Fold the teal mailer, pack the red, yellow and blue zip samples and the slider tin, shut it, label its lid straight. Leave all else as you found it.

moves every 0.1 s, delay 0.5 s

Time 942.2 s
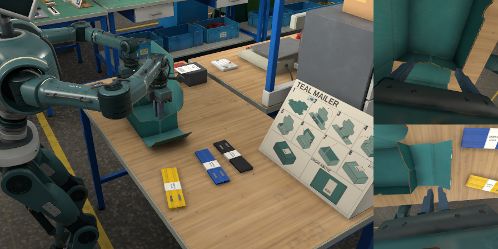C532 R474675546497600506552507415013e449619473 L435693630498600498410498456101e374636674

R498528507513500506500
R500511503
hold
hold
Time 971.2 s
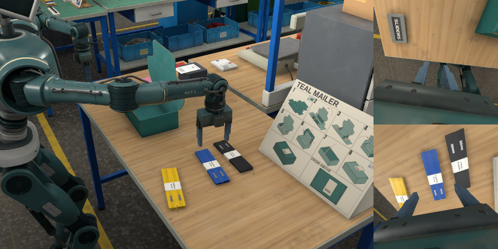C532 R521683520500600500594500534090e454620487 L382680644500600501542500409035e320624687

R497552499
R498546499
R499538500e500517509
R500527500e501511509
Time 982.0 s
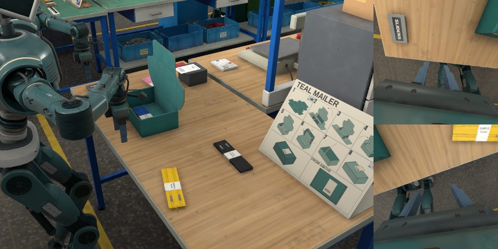C532 R440677522500600500541500409075e429617449 L382679644500600501542501409035e320624688

B495520498
B494523497
B493525497
B493527496
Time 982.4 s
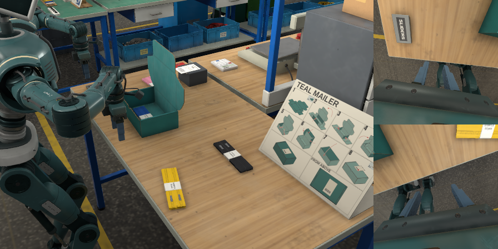C532 R437677526500600500541500409075e425617452 L379679648500600501541501409035e317624692

B492528496
B492531496
B491533496
R500500500 B491534496
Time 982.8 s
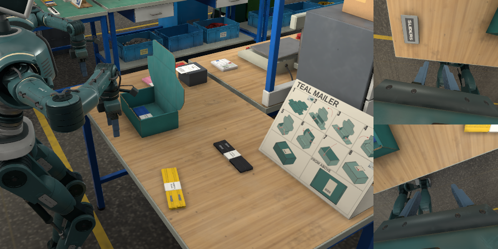C532 R431677532500600500540500408075e418617460 L374679655500600501540501409035e312624700

B491535496
B490536496
B490538495
B490539495
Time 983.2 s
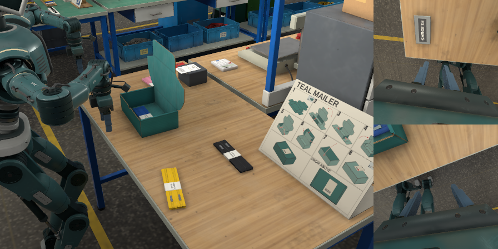C532 R422677541500600500539500408075e409617469 L367679664500600501539501408035e305624711

B490540495
B489540495
B489540495
B489541495
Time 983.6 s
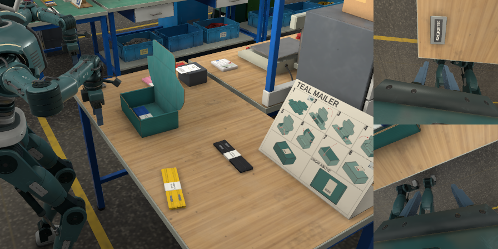C532 R412677553500600500538500407075e397617480 L358679676500600501538501408035e297624723

B489541495
B489541495
B489540495
B490540495
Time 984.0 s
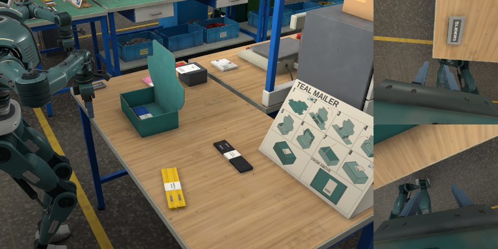C532 R401677565500600500536500407075e385617494 L349679690500600501537500407035e289624738

B490540495
B490539495
B490538495
B490537495
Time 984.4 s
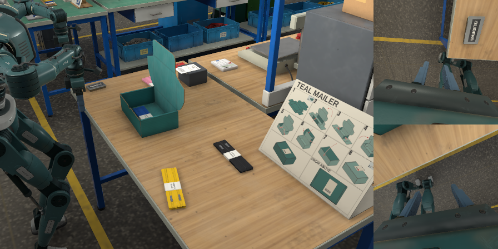C532 R390677579500600500535500406075e373617507 L340679704500600501536500407035e280624753

B490536496
B491535496
B491533496
B492531496
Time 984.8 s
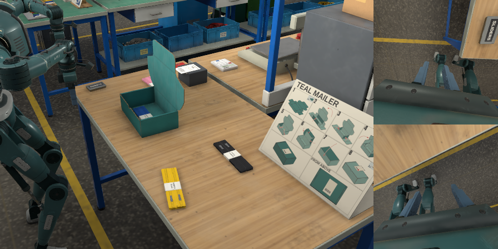C532 R380677591500600500534500406075e361617520 L331679718500600500534500406035e272624767

B492529497
B493527497
B493525497
B494523497
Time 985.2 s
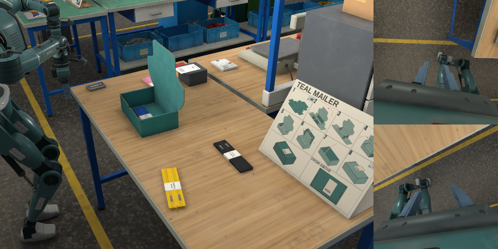C532 R370677603500600500532500405075e351617532 L323679730500600501533500406035e265624780

B494521497
B495518497
B496516498
B497514499
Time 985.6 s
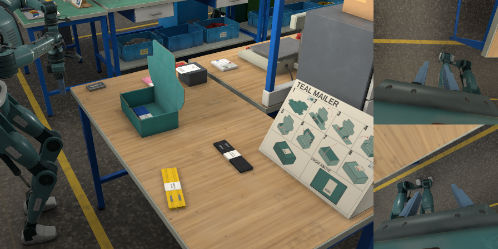C532 R363677613500600500531500405075e344617541 L317679740500600501532500405035e260624790

B497511499
B498508499
B498505499
B499503499
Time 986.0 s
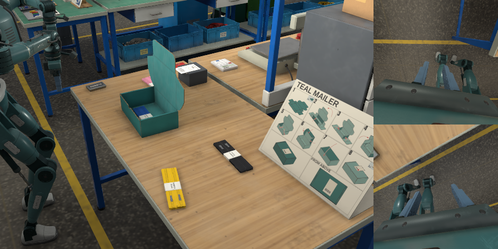C532 R357677619500600500531500405075e338617547 L313679747500600500531500405035e256624797

B500502500
B502504500
B505508499
B507512498
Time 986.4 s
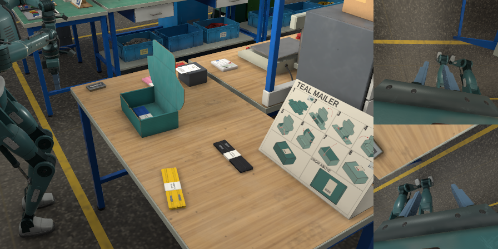C532 R355677623500600500530500405075e336617551 L311679750500600501531500405035e255624801

B510516498
B512520497
B514524496
B516527496
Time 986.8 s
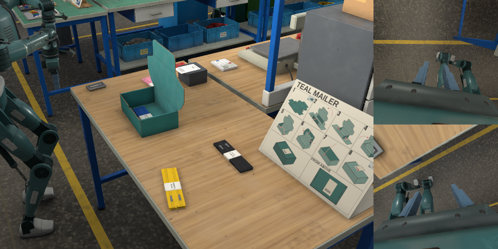C532 R355677624500600500530500405075e336617552 L311679752500600501531501405035e255624803

B517530496
B519532496
B520535495
B521536495
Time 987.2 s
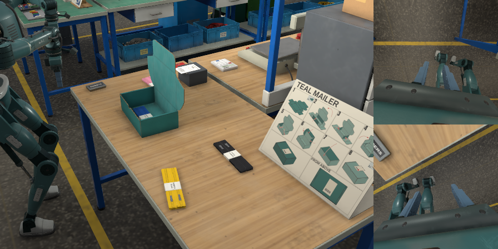C532 R357677631500600500529500404075e337617561 L314679760500600501530501405035e258624812

B522538495
B523539495
B523539494
B523538494
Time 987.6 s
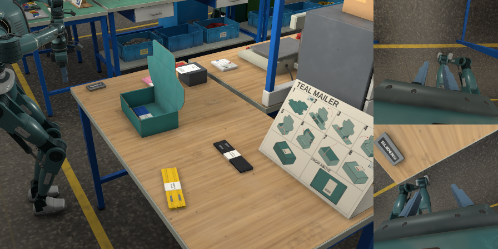C532 R360677645500600500528500404075e339617575 L318679774500600501529501404035e264624827

B523538495
B522538495
B521536495
B520534495
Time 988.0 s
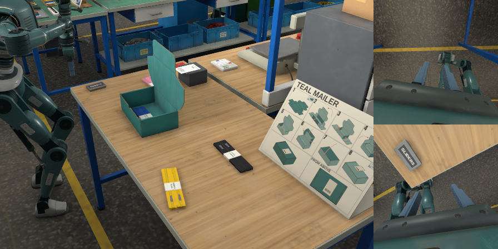C532 R363677662500600500527500404075e342617593 L324679791500600501527500404035e271624846

B518531496
B517529496
B515526496
B513523496
